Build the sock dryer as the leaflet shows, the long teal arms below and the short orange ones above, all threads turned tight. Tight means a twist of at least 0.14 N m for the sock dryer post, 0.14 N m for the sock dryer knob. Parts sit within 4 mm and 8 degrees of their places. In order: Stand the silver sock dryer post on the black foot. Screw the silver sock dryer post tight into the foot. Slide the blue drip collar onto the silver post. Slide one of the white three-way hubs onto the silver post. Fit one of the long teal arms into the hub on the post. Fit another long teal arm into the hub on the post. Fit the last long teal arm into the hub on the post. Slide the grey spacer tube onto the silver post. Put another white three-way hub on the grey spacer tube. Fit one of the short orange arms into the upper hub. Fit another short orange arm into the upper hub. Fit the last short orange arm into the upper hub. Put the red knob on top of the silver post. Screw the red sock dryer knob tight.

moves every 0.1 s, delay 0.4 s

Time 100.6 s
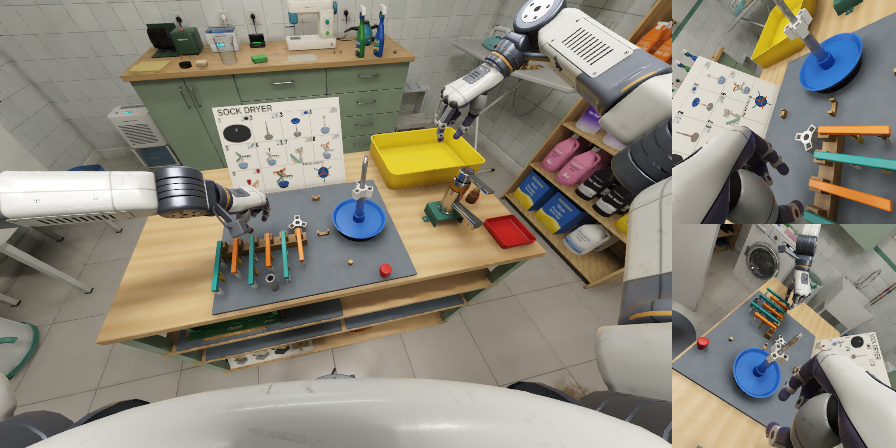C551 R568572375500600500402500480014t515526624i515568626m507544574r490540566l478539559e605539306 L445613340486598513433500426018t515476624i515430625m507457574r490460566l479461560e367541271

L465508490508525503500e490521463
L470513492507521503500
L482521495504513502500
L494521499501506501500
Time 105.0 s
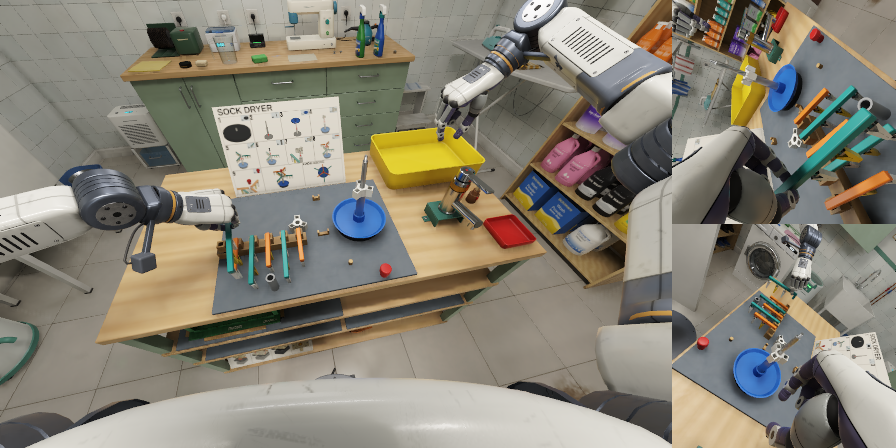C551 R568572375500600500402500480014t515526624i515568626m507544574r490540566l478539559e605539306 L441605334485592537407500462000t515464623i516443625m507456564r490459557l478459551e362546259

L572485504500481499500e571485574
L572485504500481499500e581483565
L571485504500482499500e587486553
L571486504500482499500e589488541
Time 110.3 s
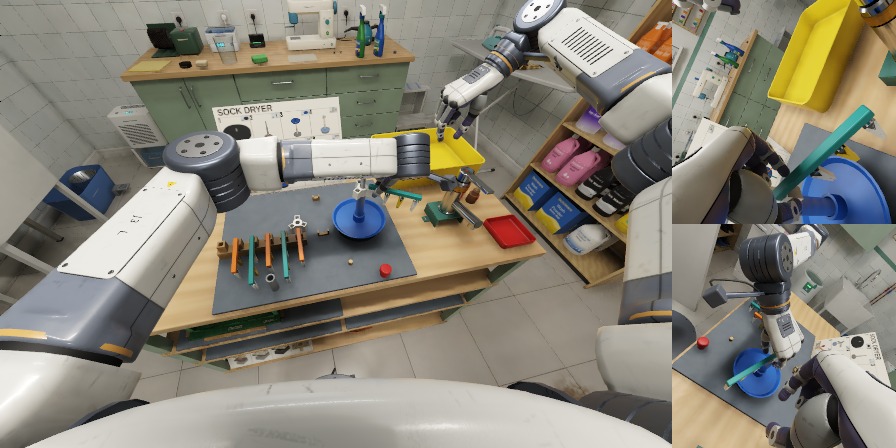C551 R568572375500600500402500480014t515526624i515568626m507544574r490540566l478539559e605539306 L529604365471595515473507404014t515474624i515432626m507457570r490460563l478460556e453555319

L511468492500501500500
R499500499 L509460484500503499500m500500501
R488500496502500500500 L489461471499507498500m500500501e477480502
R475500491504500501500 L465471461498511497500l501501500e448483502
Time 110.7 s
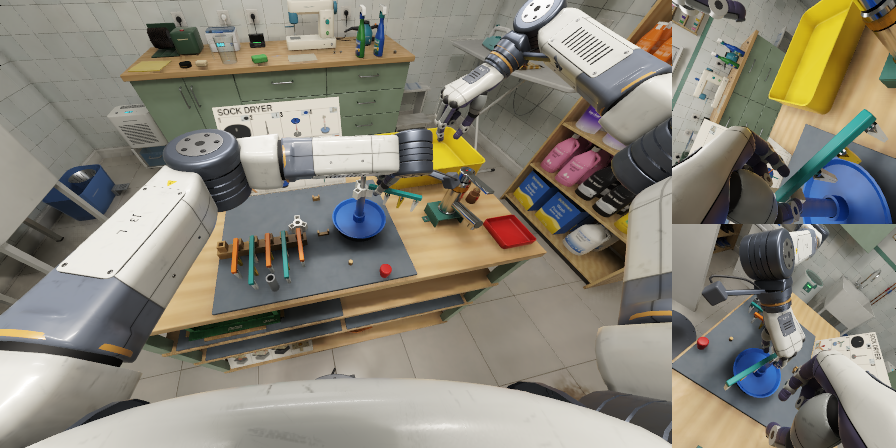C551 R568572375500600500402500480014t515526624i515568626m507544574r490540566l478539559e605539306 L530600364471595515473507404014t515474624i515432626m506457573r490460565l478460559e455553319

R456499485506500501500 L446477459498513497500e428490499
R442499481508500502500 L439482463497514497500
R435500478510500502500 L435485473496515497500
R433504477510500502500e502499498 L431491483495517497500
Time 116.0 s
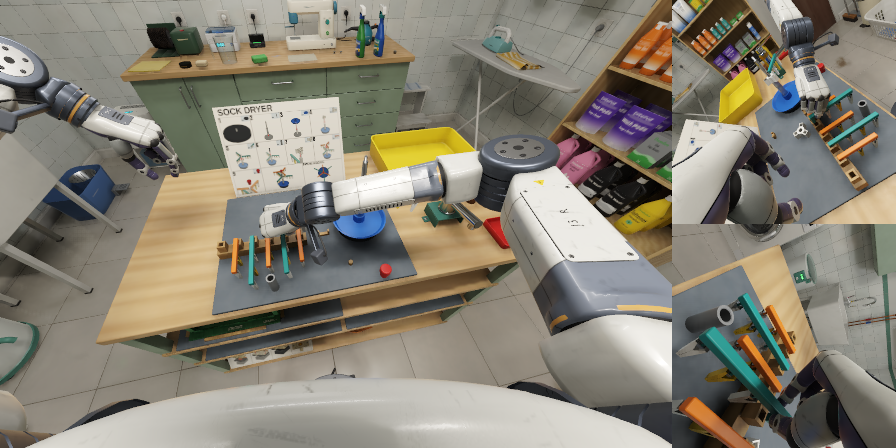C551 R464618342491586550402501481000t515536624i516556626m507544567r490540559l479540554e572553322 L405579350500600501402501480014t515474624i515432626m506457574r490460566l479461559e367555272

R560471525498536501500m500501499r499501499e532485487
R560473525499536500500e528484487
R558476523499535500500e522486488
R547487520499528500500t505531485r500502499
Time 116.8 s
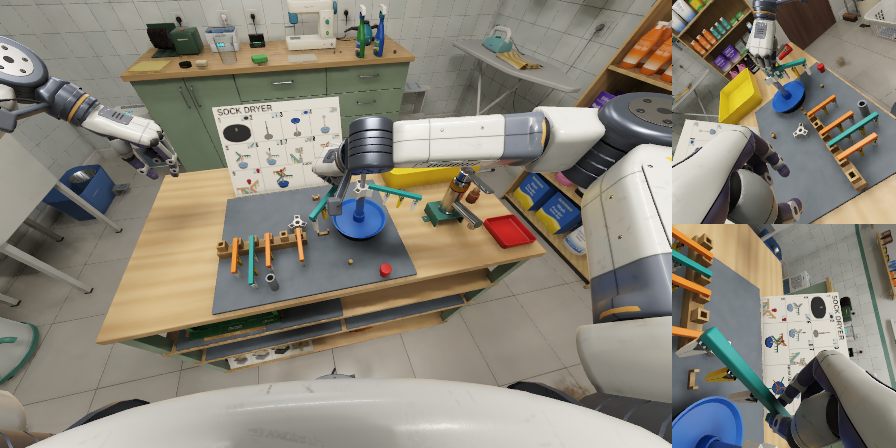C551 R507591358528588538421499561000t515536624i516556626m507545563r490542556l478541551e595540312 L405579350500600501402501480014t515474624i515432626m506457574r490460566l479461559e367555272

hold
hold
L500500500
R500502500500500502500
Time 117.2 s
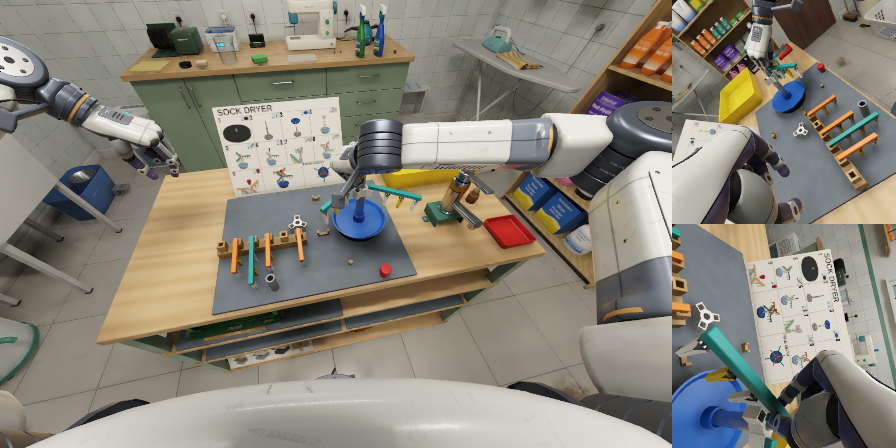C551 R512595360532588534428500569000t515536624i516556626m507545563r490543555l478542551e596543312 L405579350500600501402500480014t515474624i515432626m506457574r490460566l479461559e367555272

R499504500500500504500
R500506500499500504500
R500506500499500503500
R500506500500500502500
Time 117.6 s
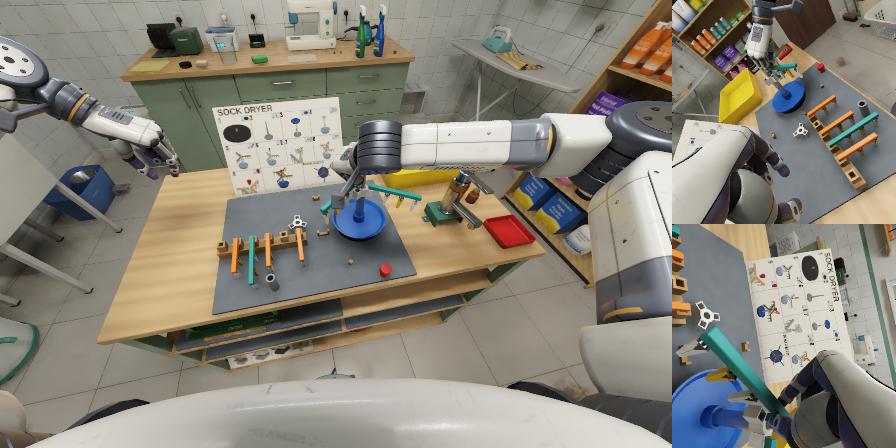C551 R512595360532588534427500569000t515536624i516556626m507545563r490543555l478541551e596543312 L405579350500600501402500480014t515474624i515432626m506457574r490460566l479461559e367555272

R500506500
R500506500
R500506500
R500506500
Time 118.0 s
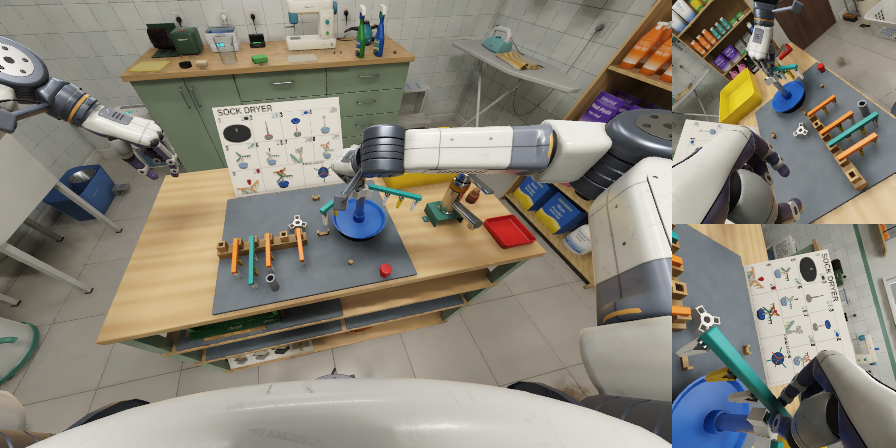C551 R512598360528590534428497569000t515536624i516556626m507545563r490543555l478542551e597545312 L405579350500600501402500480014t515474624i515432626m506457574r490460566l479461559e367555272

R500505500
R500505500
R500505500
R500506500
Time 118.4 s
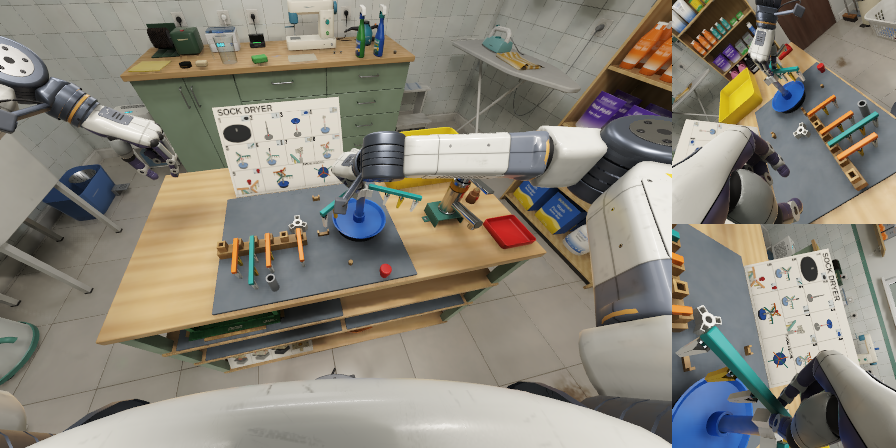C551 R512600360528590534428496569000t515536624i516556626m507545563r490543555l478542551e598547312 L405579350500600501402500480014t515474624i515432626m506457574r490460566l479461559e367555272

R500506500
hold
hold
hold
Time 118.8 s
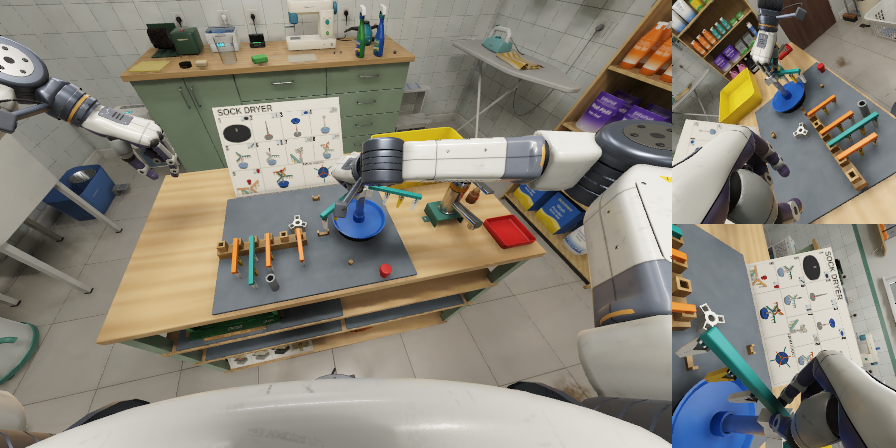C551 R512602360528590534428496569000t515536624i516556626m507545563r490543555l478542551e598548312 L405579350500600501402500480014t515474624i515432626m506457574r490460566l479461559e367555272

R501501499500496500500
R503500498500492500500e510496494
R505500497500487500500
R507501496500483500500
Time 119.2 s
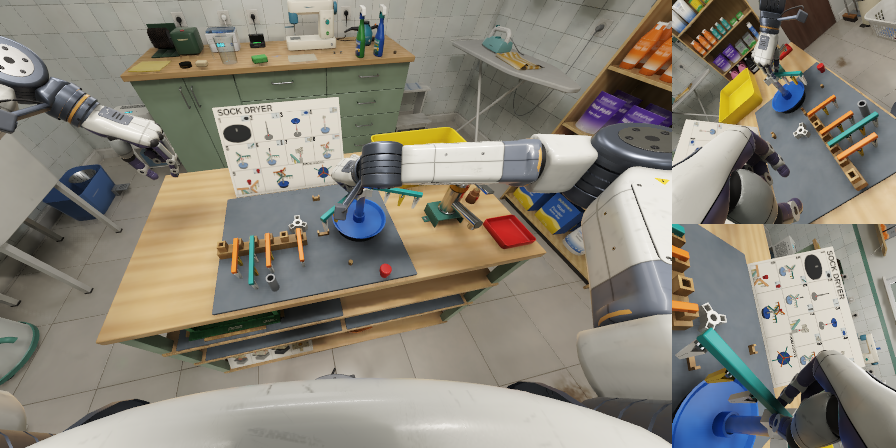C551 R512603360528590534428496569000t515536624i516556626m507545563r490543555l478542551e598549312 L405579350500600501402501480014t515474624i515432626m506457574r490460566l479461559e367555272

R508501496500481500500
R508501496499481500500
R508501497499480500500
R508501498499480500500e514491488
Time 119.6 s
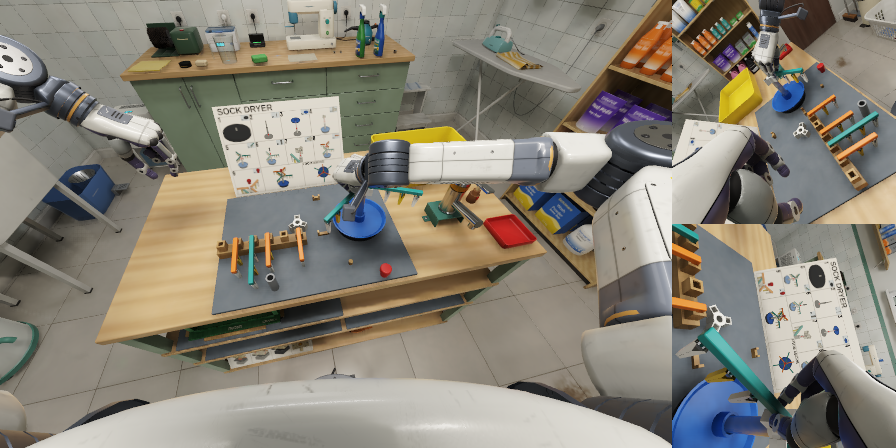C551 R513603359523590538419496559000t515536624i516556626m507545563r490543555l478542551e603547309 L405578350500600501402501480014t515474624i515432626m506457574r490460566l479461559e367555273

R509501498500481500500
R509501499500481500500
R509501499500481500500
R509500501500481500500
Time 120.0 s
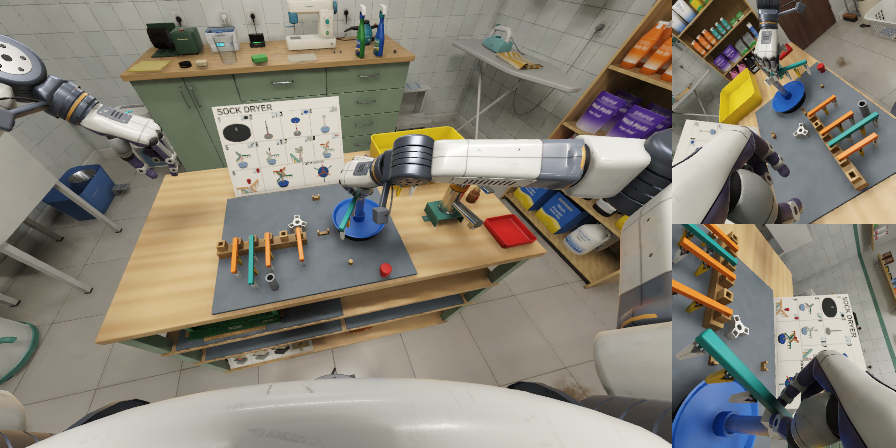C551 R515603358512590542406496534000t515536624i516556626m507545563r490543555l478542551e610545303 L405578350500600501402501480014t515474624i515432626m506457574r490460566l479461559e367555273

R508501501499481500500
R508501501499481500500
R507501501500484500500
R505501501500488500500e502508499
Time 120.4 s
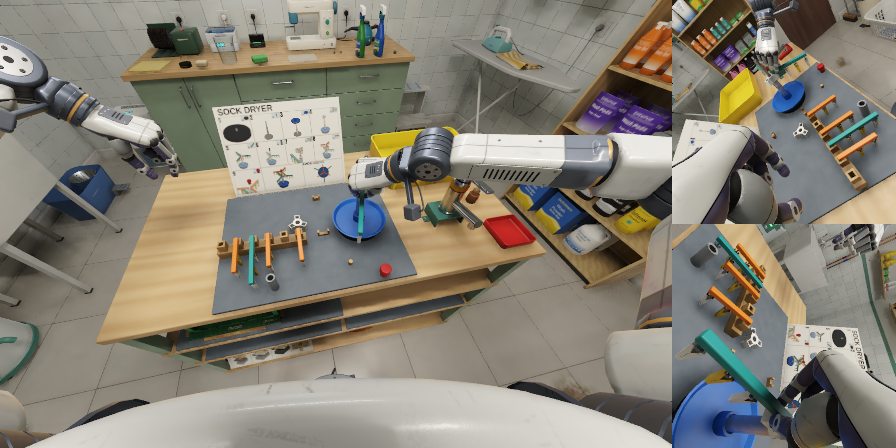C551 R518603357500590544400496508000t515536624i516556626m507545563r490543555l478542551e614544299 L405579350500600501402501480014t515474624i515432626m506457574r490460566l479461559e367555272

R502501501500493500500e499501501
Rt506530486
hold
hold
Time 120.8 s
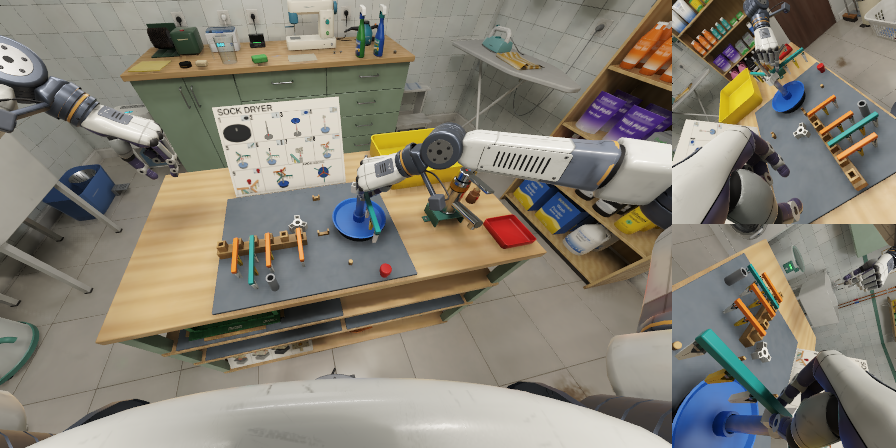C551 R521603357489590543401496484000t515536624i516556626m507545563r490543555l478541551e616548298 L405579350500600501402501480014t515474624i515432626m506457574r490460566l479461559e367555272

hold
Rt504522491i505475489
Rt501507498i501492498
Rt500499500i500501500
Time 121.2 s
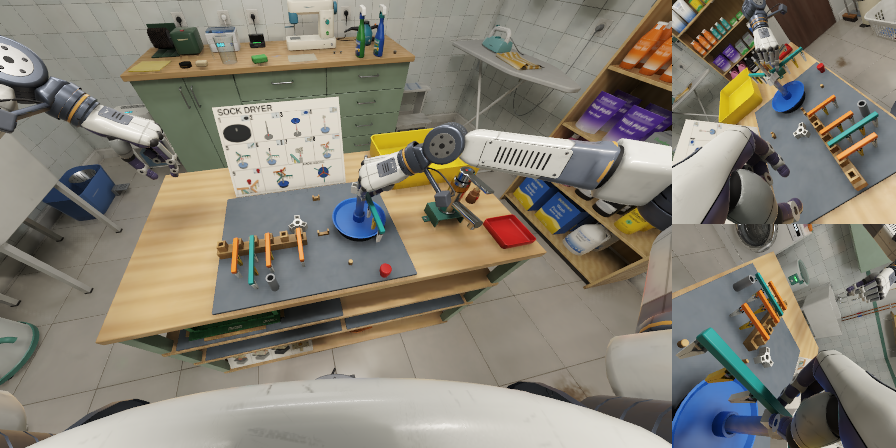C551 R521603357487590542402496480000t515536624i516556626m507545563r490543555l478542551e616547298 L405579350500600501402501480014t515474624i515432626m506457574r490460566l479461559e367555272

Rt500497500i500503500
Rt500495500i499506499m500500501
R500500501t500489500i499512498m500501503r500499502l501498503
Rt500491500i499510499m500499506r500498506l500498505
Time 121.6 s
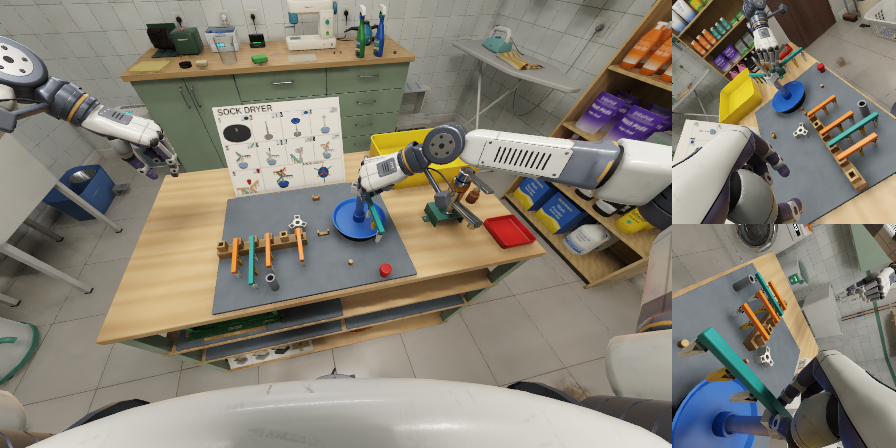C551 R521603357488590542402496480001t515535624i516557627m507545563r490543555l478542551e616547298 L405579350500600501402501480014t515474624i515432626m506457574r490460566l479461559e367555273

Rt500496500i500505500m500497506r500498504l500499504
Rt500501500m499498506r500499506l500500502
Rm499500505r500499505l500500502
Ri500499500
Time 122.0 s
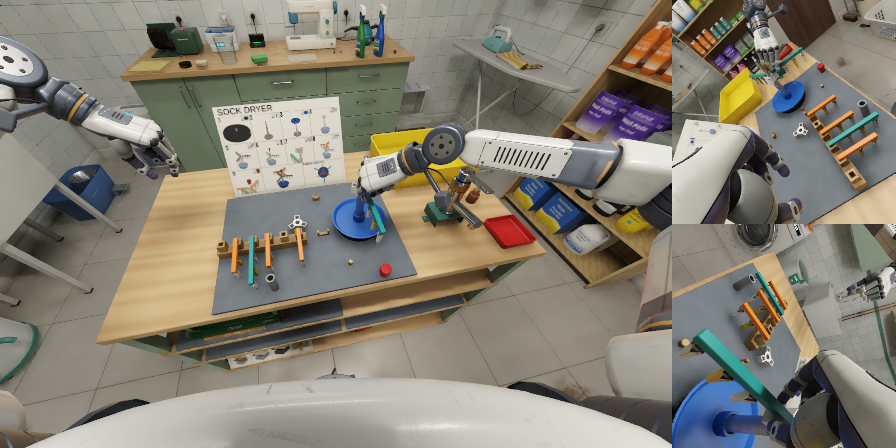C551 R521604357488590542402496480016t515525624i515568625m507545566r490542558l479540553e616547298 L405579350500600501402500480014t515474624i515432626m506457574r490460566l479461559e367555272

Rm500500502
Rr500500501l501500502
Rm500500501r500500501
R501498499
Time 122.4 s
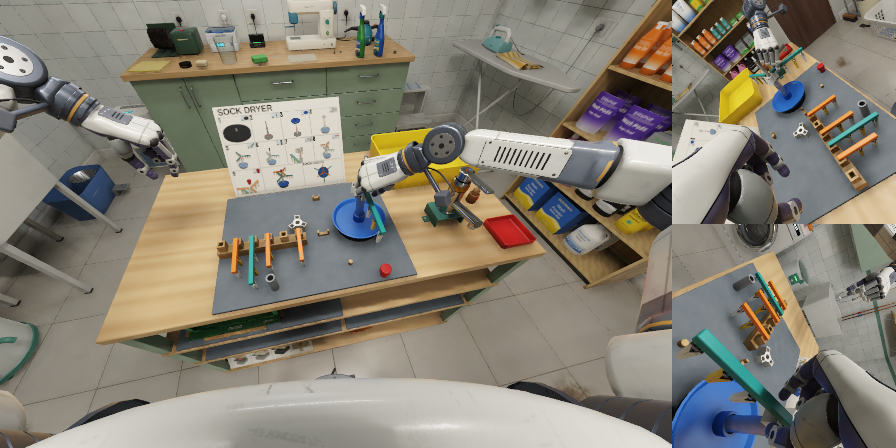C551 R521603358488590542402496480015t515526624i515568626m506544573r490540565l478540557e616547298 L405579350500600501402500480014t515474624i515432626m506457574r490460566l479461559e367555272

R501491496l500500501
R501481491
R498471483
R489469477
R467485479500500499500
R446506485499500499500e466485529
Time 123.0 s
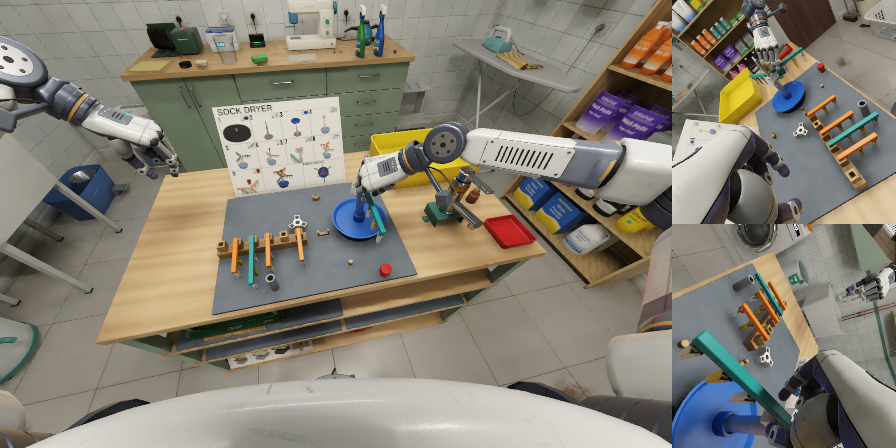C551 R521601356488590542402496480014t515526624i515568626m506543574r490540566l479539559e617546297 L405579350500600501402500480014t515474624i515432626m506457574r490460566l479461559e367555272

R435519490499500499500
R434520491499500499500
R435520490499500499500
R436519489e441498529
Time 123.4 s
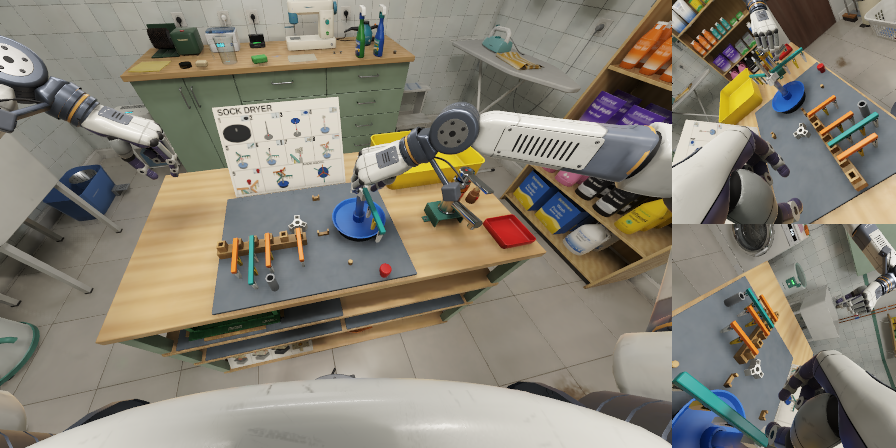C551 R512593349488590542402497480014t515526624i515568626m506543574r490540566l479539559e611540302 L405579350500600501402500480014t515474624i515432626m506457574r490460566l479461559e367555273

R435519489500500500500e438501525
R434520489500500500500e434508521
R434521490500500499500e435514516
R435521491e434517511
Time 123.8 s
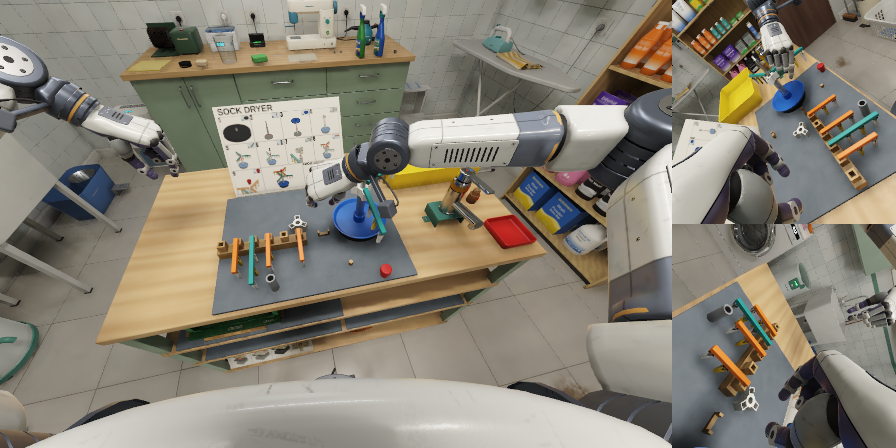C551 R486601345490591541402498480014t515526624i515568626m506543574r490540566l479539559e589538315 L405579350500600501402500480014t515474624i515432626m506457574r490460566l479461559e367555272

R440522491500500500500e441517505
R449524492499500500500
R468526496
R487524499
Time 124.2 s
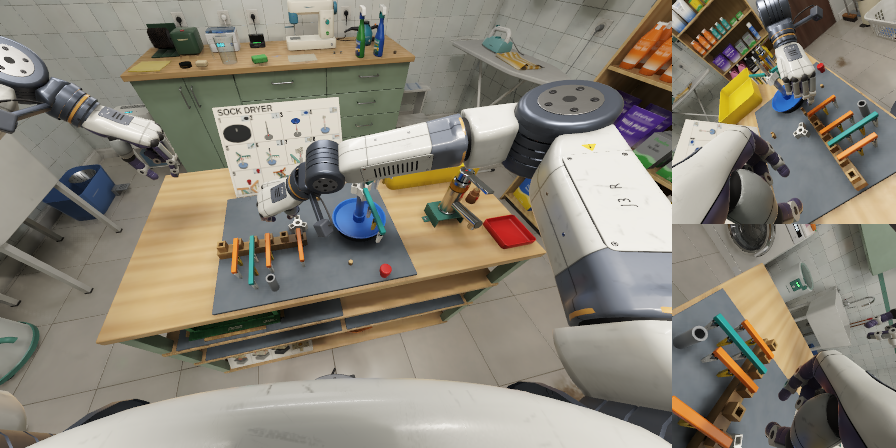C551 R459609340491591540402500480014t515526624i515568626m506543574r490540566l479539559e562542322 L405579350500600501402500480014t515474624i515432626m506457574r490460566l479461559e367555272

R498516501
R501506501
hold
hold
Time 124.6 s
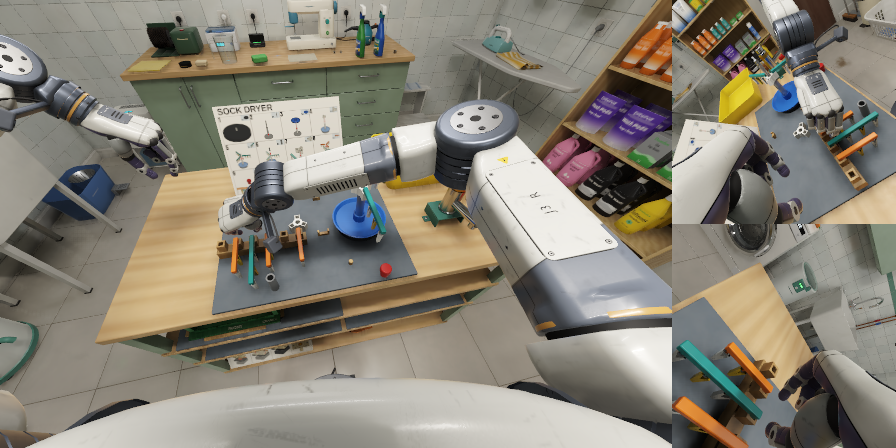C551 R442619338492592539402500480014t515526624i515568626m506543574r490540566l479539559e547549323 L405579350500600501402501480014t515474624i515432626m506457574r490460566l479461559e368555273

R500502500
R500509501
R500517501e499517499
R500521501e501525499 Le500499501
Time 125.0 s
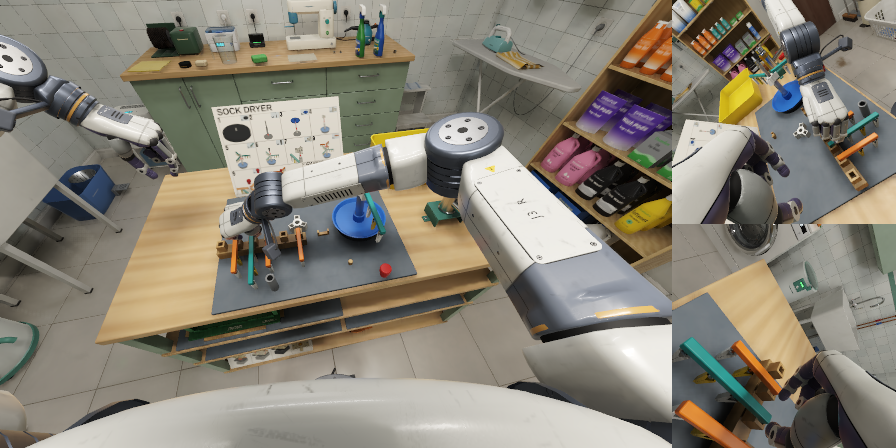C551 R442621338492592539402500480014t515526624i515568626m506543574r490540566l479539559e547551323 L405579350500600501402500480014t515474624i515432626m506457574r490460566l479461559e367555272

R500520500e500522499
R500514500
hold
hold
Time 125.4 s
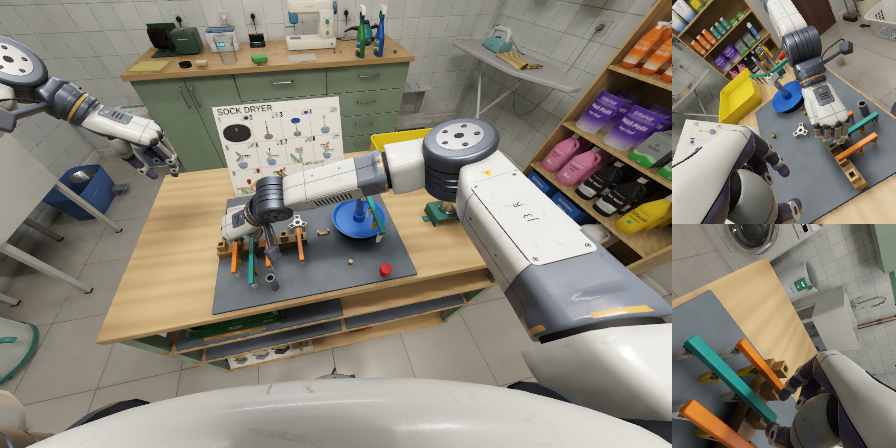C551 R441628338492592539402500480014t515526624i515568626m506543574r490540566l479539559e547558322 L405580350500600501402500480014t515474624i515432626m506457574r490460566l479461559e367556272

hold
Rt500505500i500494500
hold
Rt500505500i500494500
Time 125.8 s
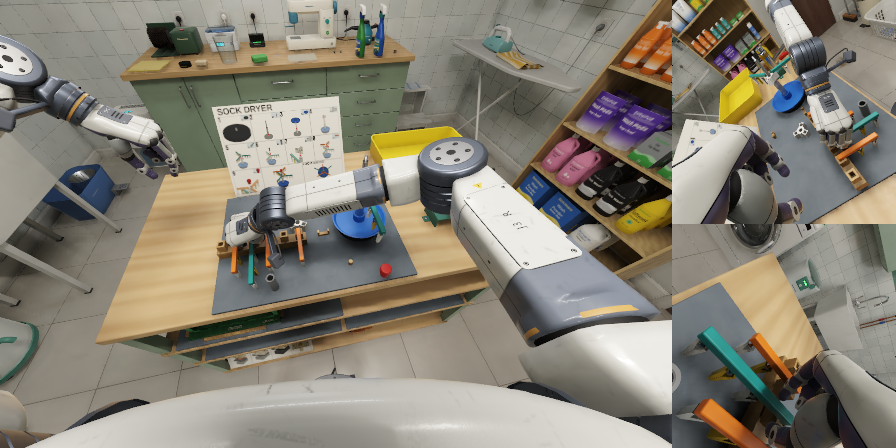C551 R442631338492592539402500480014t515526624i515568626m506543574r490540566l479539559e547560322 L405579350500600501402501480014t515474624i515432626m506457574r490460566l479461559e367555272

Rt500504500i501493500
Rt500504500i501494500
Rt500504500i501493500
Rt500504500i500498499
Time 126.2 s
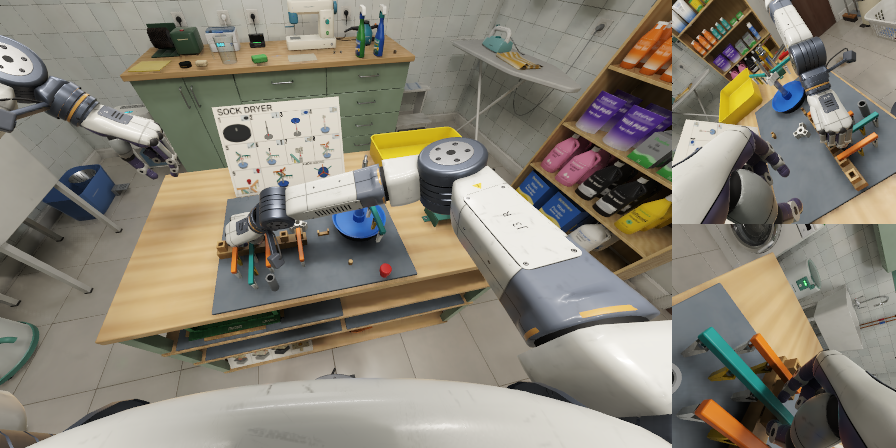C551 R442631338492592539402500480008t515530624i515563626m506543574r490540566l479539559e547560322 L405579350500600501402501480014t515474624i515432626m506457574r490460566l479461559e367555272

Rt500505498i501492497
Rt501517494i503480492m500500497r500500498l500500498
Rt503528487i506470485r500500497
R501495500t504530486i507468483m500500497l501500497
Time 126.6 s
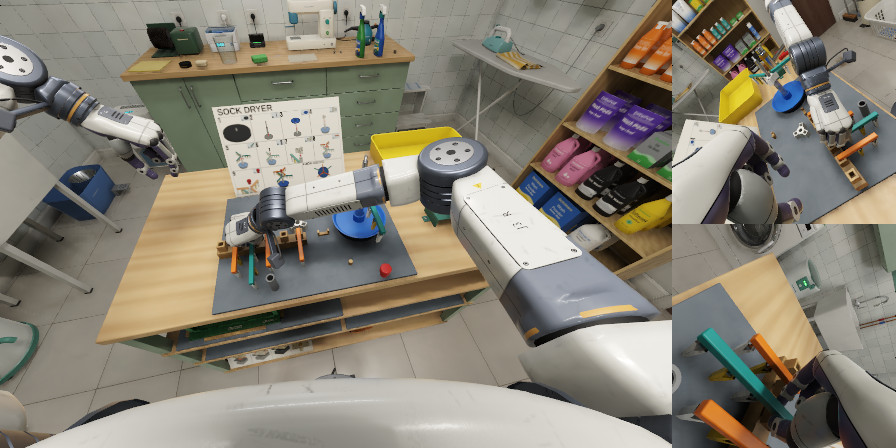C551 R441630338491592539402499480002t515534625i516558627m506544574r490540566l479539559e547560322 L405579350500600501402500480014t515474624i515432626m506457574r490460566l479461559e367555273

R501487500t504530486i507468483m500500497r500500497
R501475499m500500497r500500497l501501498
R501465499m500500497l500501498
R506459502500505500500m500500497r500500497l500500498
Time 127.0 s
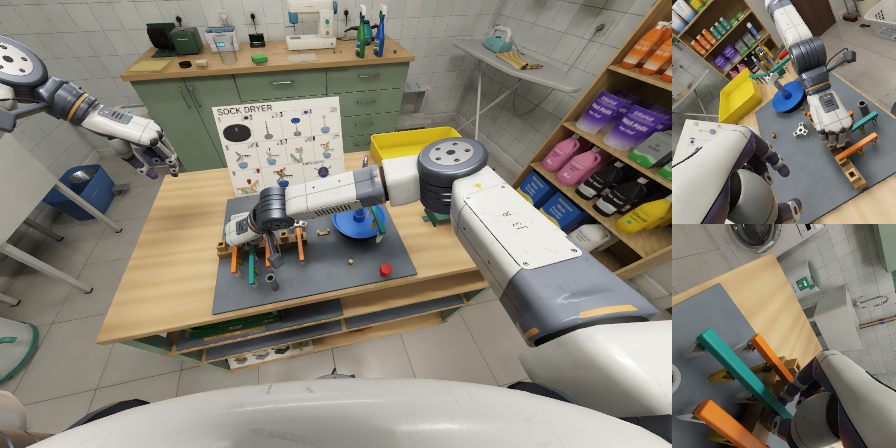C551 R441630338491592539402500480000t515536624i516557626m506544572r490540564l478539557e547560322 L405579350500600501402501480014t515474624i515432626m506457574r490460566l479461559e367555272

R514456507500514500500m500500497l500500498
R524463512500522500500m500500497r500501497l500501498e517473500
R531474516499529500500e518482500
R535484518499532500500m500500497l500501498e517490500
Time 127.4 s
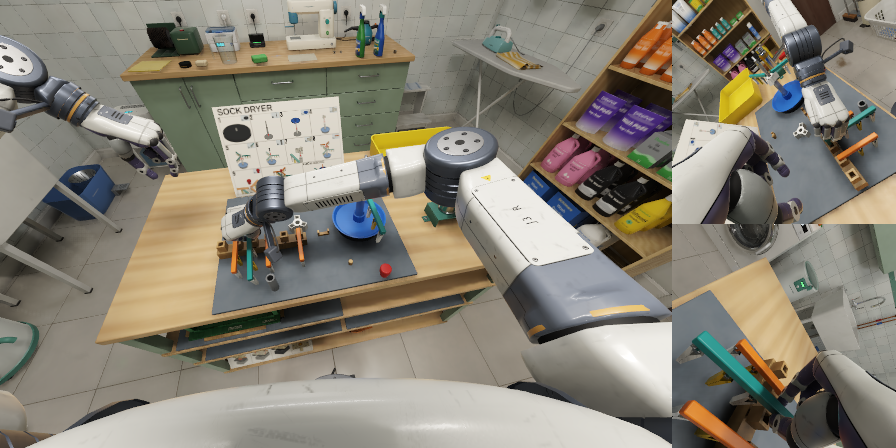C551 R442619338492592539402499480000t515536624i516556626m506544568r490540561l479540555e549552323 L405579350500600501402501480014t515474624i515432626m506457574r490460566l479461559e367555272

R535487519499533500500m500501498r499501498e513491499
R536488520499534500500
R536488519499534500500
R536487519499534500500m500500499r500502499
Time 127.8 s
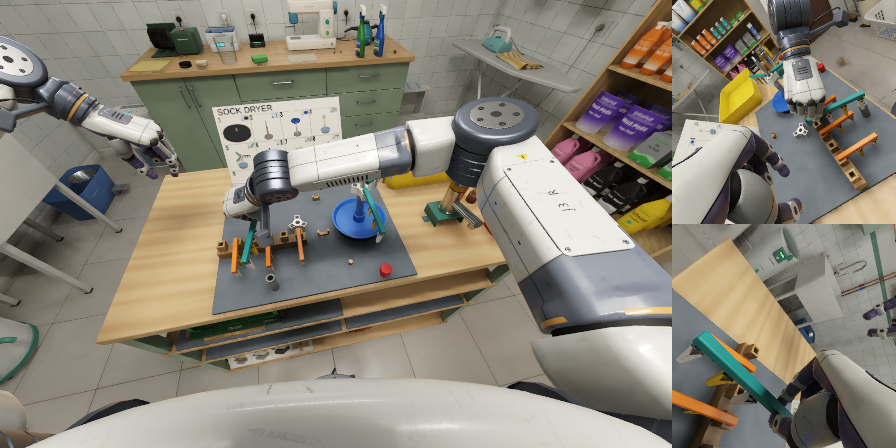C551 R453606343505592539401499513000t515536624i516556626m506544565r490541558l479541552e556545323 L405579350500600501402501480014t515474624i515432626m506457574r490460566l479461559e367555272

R536488519499534499500
R537488520499534499500e502490499
R537488521500534500500e503487498
R537488521500533500500
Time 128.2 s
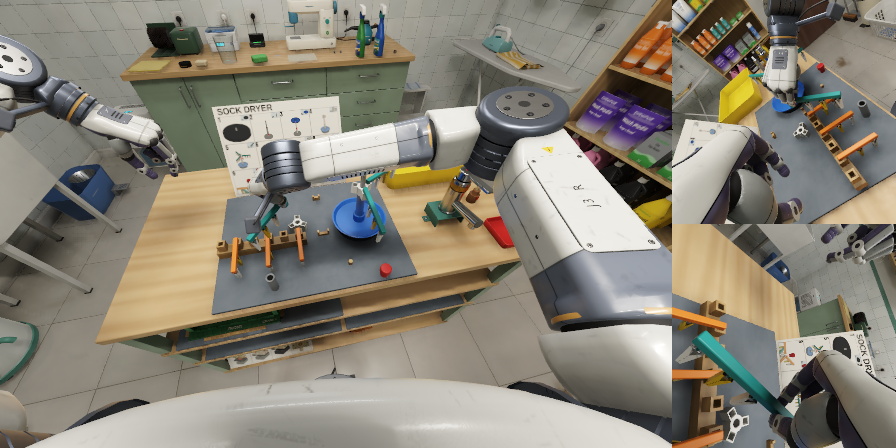C551 R468601351521592532418499558000t515536624i516556626m506545563r490542556l478542551e561541322 L405579350500600501402501480014t515474624i515432626m506457574r490460566l479461559e367555272

R538488520499534500500
R538487520499534500500
R538488521499534500500
R536490520500532500500
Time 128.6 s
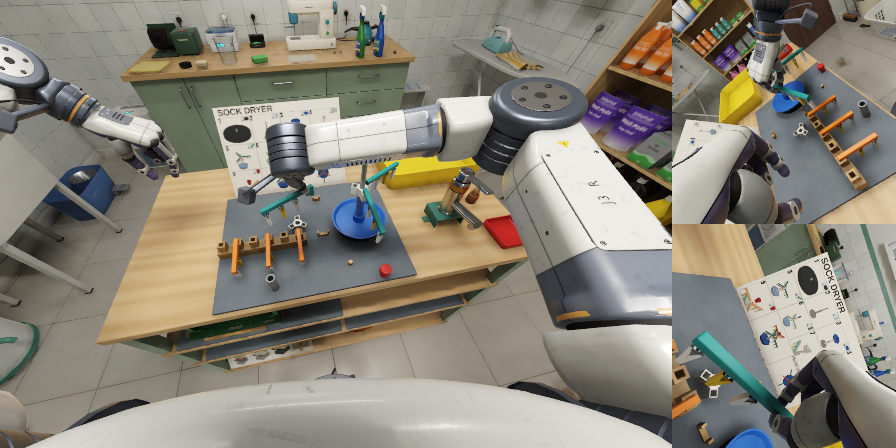C551 R484596358532593518454499589000t515536624i516556626m506545563r490543556l478542551e563538322 L405579350500600501402500480014t515474624i515432626m506457574r490460566l479461559e367555272

R535493519500531500500e498497500
R528502515500524500500
R516515509500514500500
R506520503499505500500
